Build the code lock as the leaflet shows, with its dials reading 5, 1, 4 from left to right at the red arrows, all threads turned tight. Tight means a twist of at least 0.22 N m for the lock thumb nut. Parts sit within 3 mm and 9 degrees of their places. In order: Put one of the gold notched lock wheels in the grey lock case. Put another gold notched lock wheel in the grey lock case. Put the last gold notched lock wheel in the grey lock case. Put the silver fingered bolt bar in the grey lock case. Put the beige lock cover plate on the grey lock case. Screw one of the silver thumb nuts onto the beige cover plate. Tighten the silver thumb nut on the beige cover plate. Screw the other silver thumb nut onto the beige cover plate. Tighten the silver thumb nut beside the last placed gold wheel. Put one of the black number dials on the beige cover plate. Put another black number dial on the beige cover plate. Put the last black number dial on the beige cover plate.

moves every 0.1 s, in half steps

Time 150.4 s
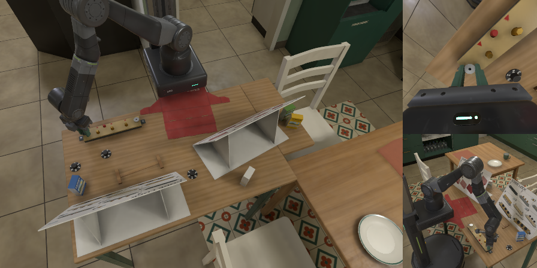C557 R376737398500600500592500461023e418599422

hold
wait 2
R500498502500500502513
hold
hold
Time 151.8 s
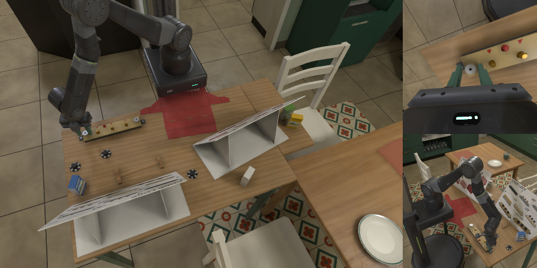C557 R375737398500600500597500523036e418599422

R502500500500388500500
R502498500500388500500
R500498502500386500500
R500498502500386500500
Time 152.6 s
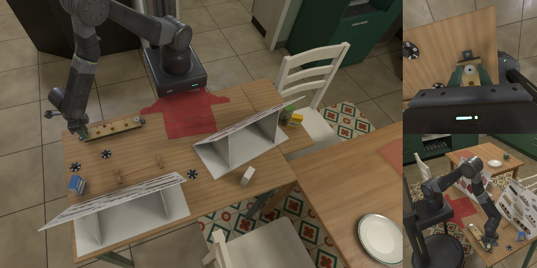C557 R375737398500600500467500594036e418599422

R500500502502388500500
R500500502502388500500
R502498500500386500500
R502498500500386500500
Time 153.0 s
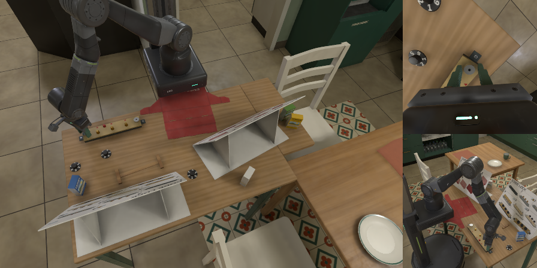C557 R375737398500600500412500548036e418599422

R500498502500388500500
R500498502500388500500
R500498502500388500500
R502500502500386500500
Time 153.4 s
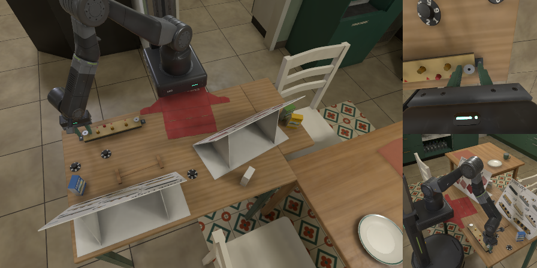C557 R375737398500600501409500458036e418599422

R502500500500386500500
R502498500500388500500
R502498502500388500500
R500498502500386500500
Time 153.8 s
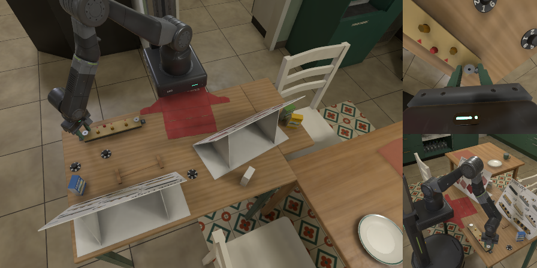C557 R375737398500600501461501408036e418599421

R500498502500386500500
R500498502500412500500
R502498502498456500500
hold
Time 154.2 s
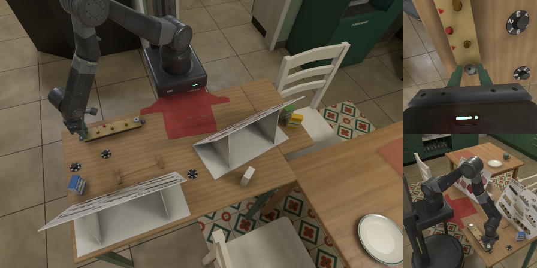C557 R375737398500600500522500402036e418599422

R502500502500500500500
R500500502500502500464
hold
hold
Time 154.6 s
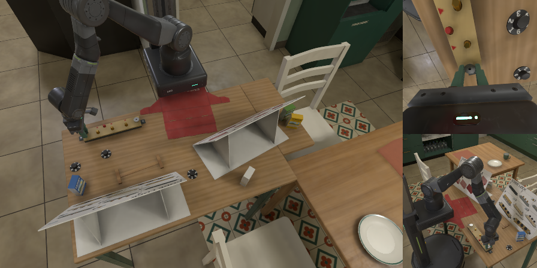C557 R375737398500600500521500402024e418599422

hold
hold
hold
R502498502500524500500
R502498502500570500500
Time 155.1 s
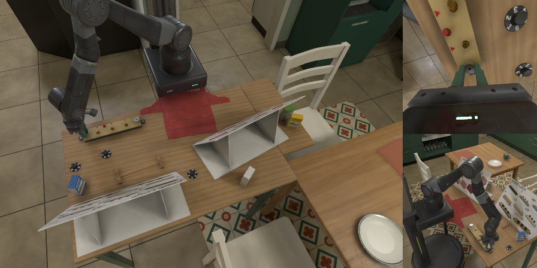C557 R375737398500600500508500400023e418599422

R502498500500602500500
R502498500500612500500
R502498500500612500500
R502498500500612500500
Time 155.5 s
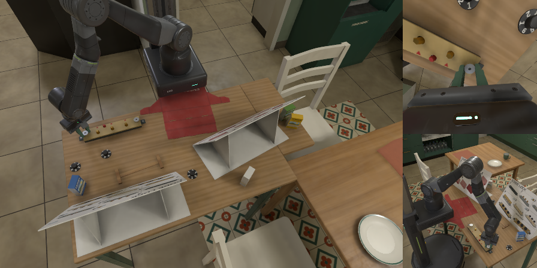C557 R375737398500600500432500427023e418599422

R502498498500614500500
R502498498500614500500
R500498498500612500500
R500498498498612500500
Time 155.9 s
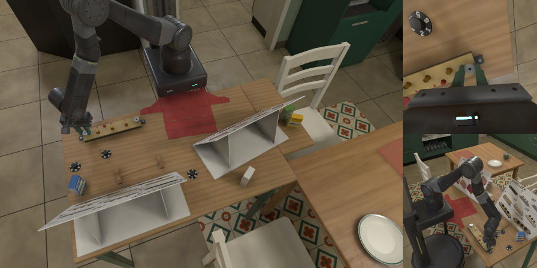C557 R376737398500600501400500501023e418599422

R499498496498614500500
R499498496498614500500
R497498496498614502500
R497498496498614502500
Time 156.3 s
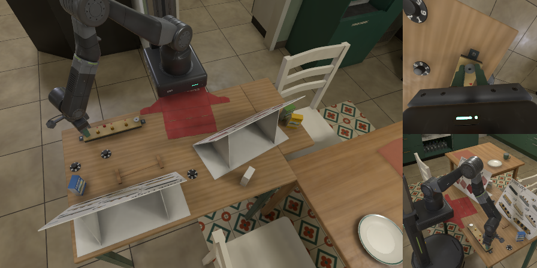C557 R376737398500600500434500575023e418599422

R497498496500612502500
R496498499500612502500
R496496499498614502500
R496496499498614502500
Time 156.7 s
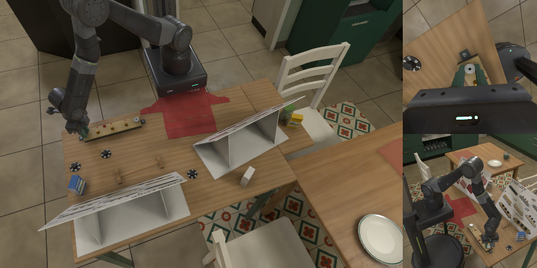C557 R376737398501600500512500599023e418599422

R496496501500612502500
R496496501500612502500
R496496501500614502500
R496496503500614502500
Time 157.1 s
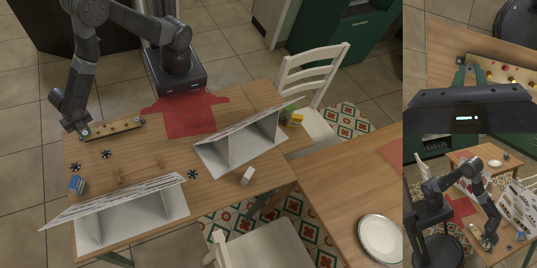C557 R376737398501600500575499566023e418599422

R496496503500614502500
R496496503500612502500
R498496502502612502500
R498496502502614502500
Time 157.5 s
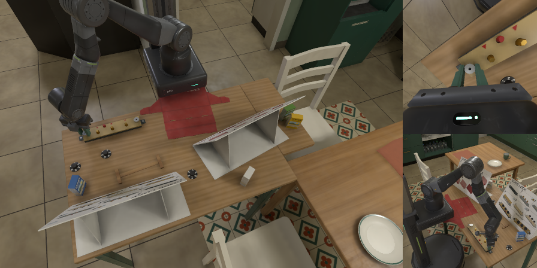C557 R376737398500600500598500478023e418599422

R499496504500588502500
R499496504500544502500
hold
hold
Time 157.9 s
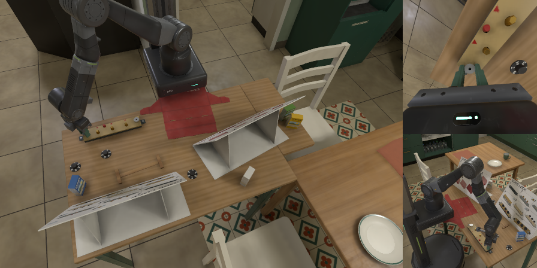C557 R375737398500600500587500450023e418599422

hold
R500496502500500500513
hold
hold
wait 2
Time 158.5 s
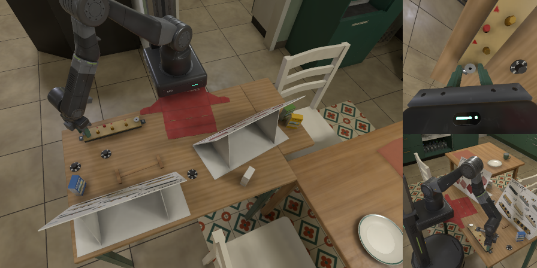C557 R375737398500600500587500450036e418599422

hold
R502500502500474502500
R502500502500432502500
R502498502500402500500
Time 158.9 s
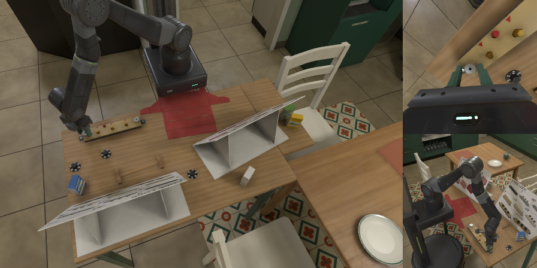C557 R375737398499600500598501480036e418599422

R500498502500392500500
R500498502500390500500
R500498502502390500500
R500498502500392500500
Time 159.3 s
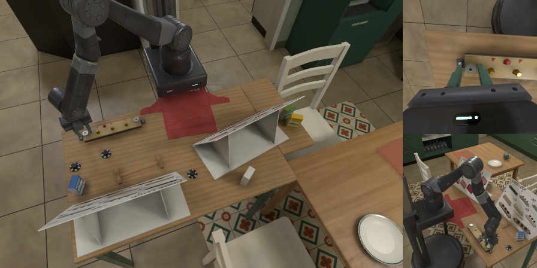C557 R375737398500600500582500558036e418599422

R502500500500392500500
R502498502500390500500
R502498502500390500500
R500498502500390500500
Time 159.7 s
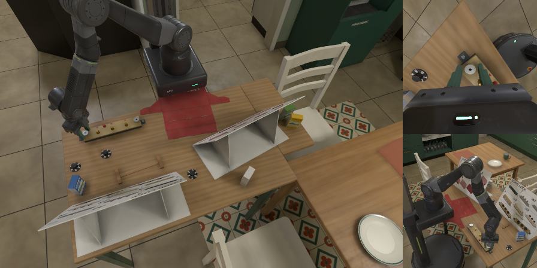C557 R375737398500600500525500597036e418599422

R500500500500390500500
R502500502500392500500
R502498502500392500500
R502498502500390500500
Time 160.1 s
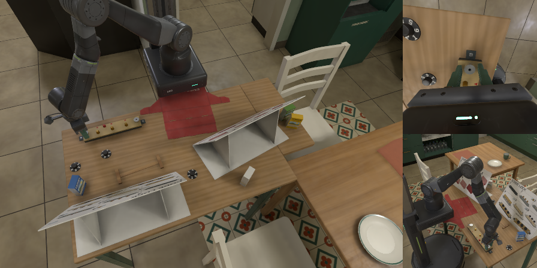C557 R375737398500600500439500579036e418599422

R500498500500390500500
R500498502500390500500
R500498502500392502500
R502498502500392502500
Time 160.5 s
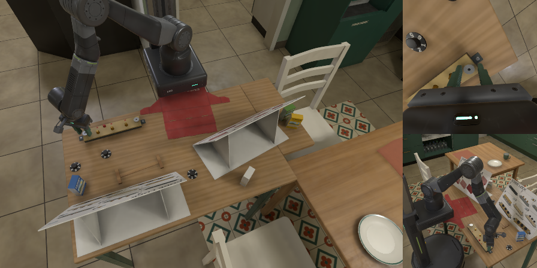C557 R375737398500600500402500520036e418599422

R502498500500390500500
R502500502500390500500
R500500502500390500500
R502500502500406500500
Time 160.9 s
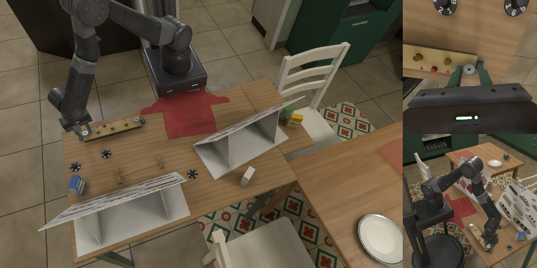C557 R375737398500600500418500442036e418599422

R500502502500434500500
R502502502500462502500
R500500500500484502500
hold
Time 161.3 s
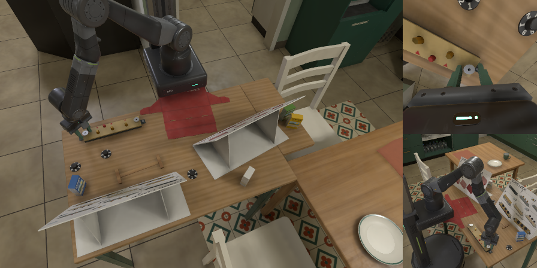C557 R375737398500600500442500419036e418599421

hold
R502500502500500500494
hold
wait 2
R500498502500502500494
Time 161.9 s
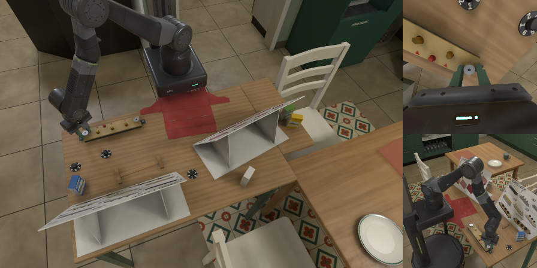C557 R375737398500600500442500419030e418599421

hold
R500498500500500500494
hold
R500498500498500500494
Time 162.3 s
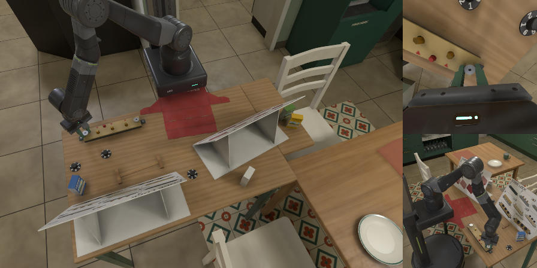C557 R376737398500600501442501419024e418599421

hold
R500498500500522500500
R500498500500562500500
R500498500500592502500
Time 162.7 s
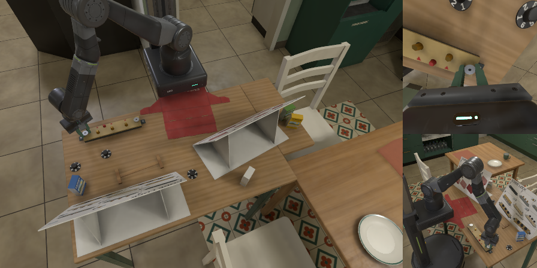C557 R376737398500600500426500432024e418599421

R500498500500602502500
R500498500498602500500
R500498498498602500500
R500498498500602502500
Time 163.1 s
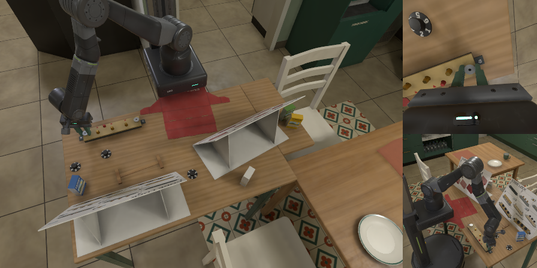C557 R376737398500600500400500500024e418599421

R498498498500602502500
R498498498498602502500
R498498498498604502500
R498498498498604502500
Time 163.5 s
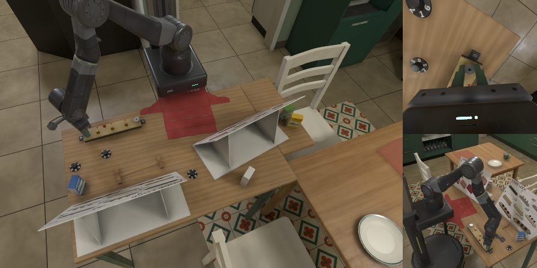C557 R376737398500600501420500561024e418599421

R498498498498602502500
R498498500498602502500
R498496500498602502500
R498496500500602502500
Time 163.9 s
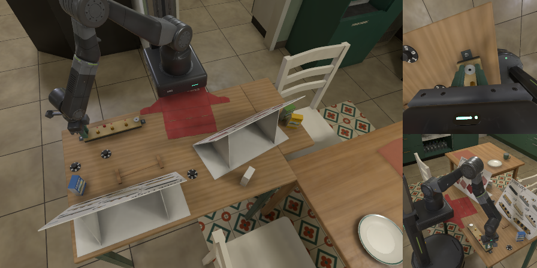C557 R376737398500600500492500600024e418599421

R498496500500604502500
R498496500500604502500
R498496500498602502500
R498496500498580502500
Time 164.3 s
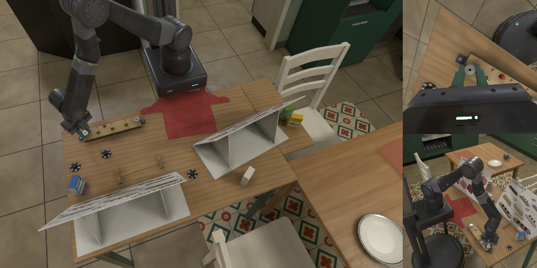C557 R376737398500600500562500579024e418599421

R498496500500544500500
hold
hold
R500498498498502502511
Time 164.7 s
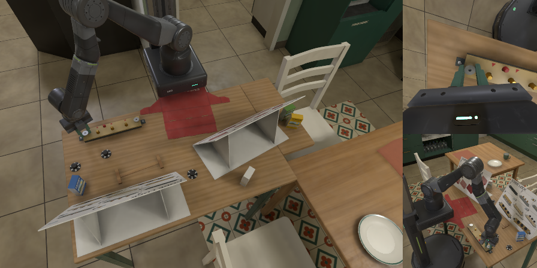C557 R375737398501600501575499566025e417600421

hold
hold
hold
hold
hold
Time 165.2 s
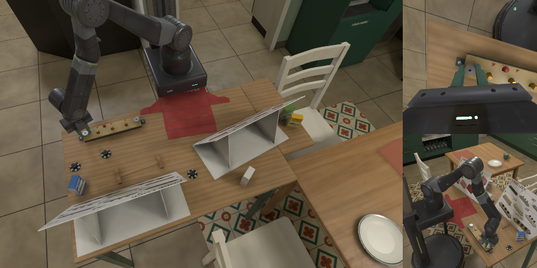C557 R375737398500600501575500566028e418599421

hold
hold
hold
hold
R502480502
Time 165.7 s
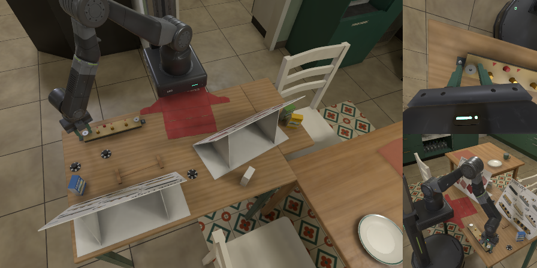C557 R375737398500600500575500566036e418599421

R502464500500494500500
R500458486500472500500
R499464472500448500503
R499476462500432500500
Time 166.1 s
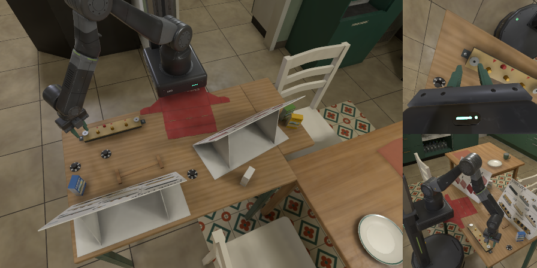C557 R375729394500600500556500583036e421595423

R499488458500424500500
R498498456500424500500
R499500458500424500500
R499502458500422500500
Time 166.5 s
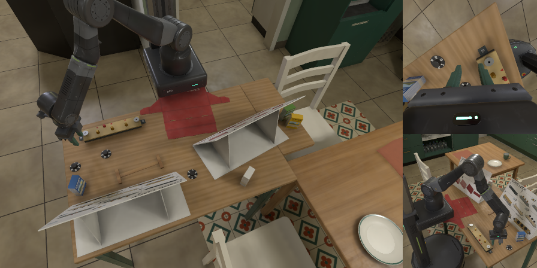C557 R374729385500600500509500600039e422598419

R497502458500422500500
R499504458500424500500
R499504458500424500500
R499504458500422500500
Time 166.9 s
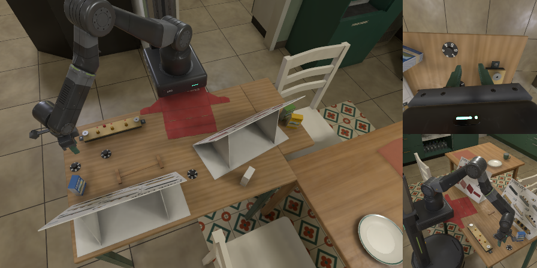C557 R374730375500600500447500585039e422602415

R499506460500422500500
R499506458500424500500
R499508458500424500500
R497506462500428500500
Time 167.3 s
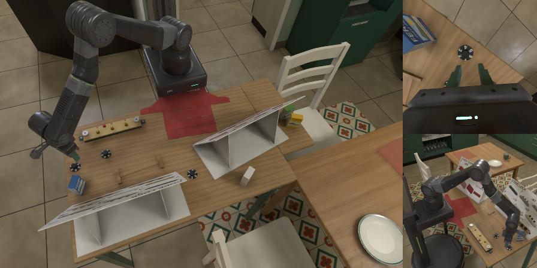C557 R373731366500600501413500549039e423608410

R498506466498436500500
R499504474498452500500
R499502484500470500500
R501500494500486500500
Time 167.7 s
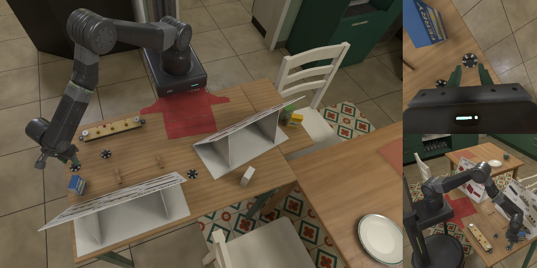C557 R372733360500600501401500513039e423611407

hold
hold
R500496502
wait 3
R500496502
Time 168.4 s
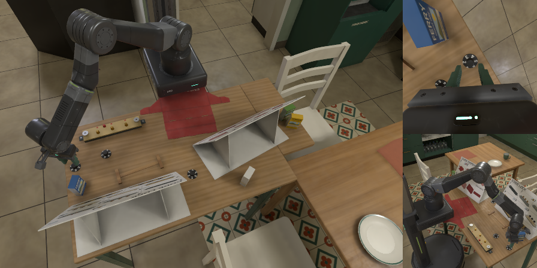C557 R372733360500600500401500513039e423612407

hold
hold
hold
R500510502
R500522502
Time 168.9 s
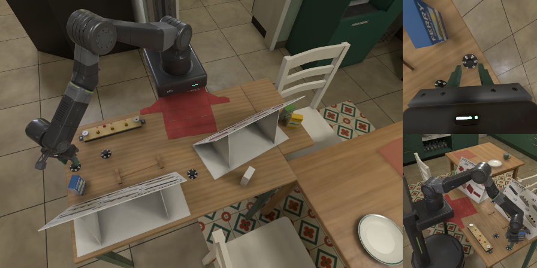C557 R372734360500600500401500513039e423612407

R500530502
R500532502
R501528504
R500518502
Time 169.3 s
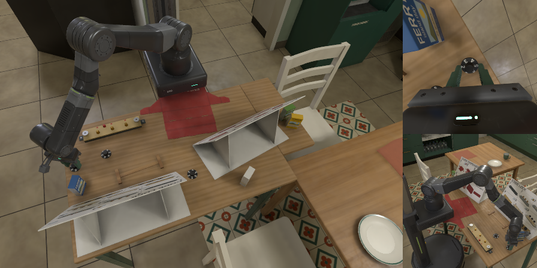C557 R372740360500600500401500513039e421616405

R500508502
hold
hold
R503498504500498500461
hold
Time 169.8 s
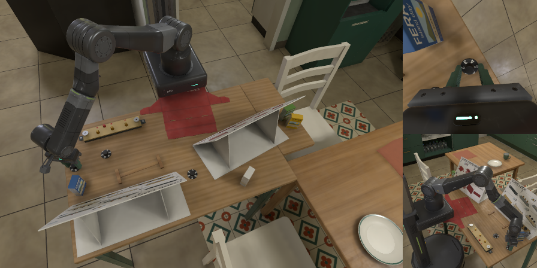C557 R372741360500600500401500512039e421617405

hold
hold
hold
hold
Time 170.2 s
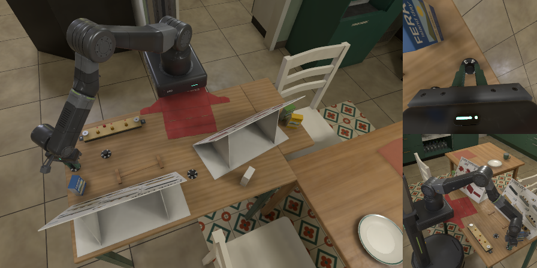C557 R372741360500600500401500512022e421617405

R500492502
R500482502
R500472502
R500462502
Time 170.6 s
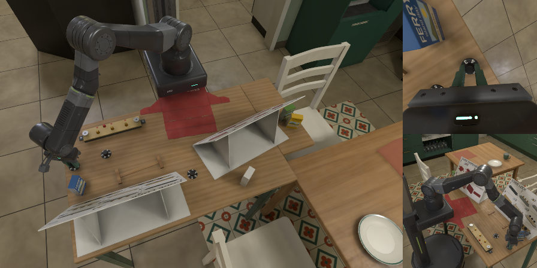C557 R372738360500600500401500512022e421615406

R502460502
R502468502
R500482502
hold
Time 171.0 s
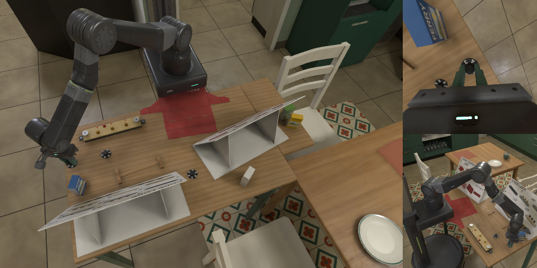C557 R372732360500600500401500512022e423611407

R500496502
hold
hold
R513494514500508500500
R525490528500516500500
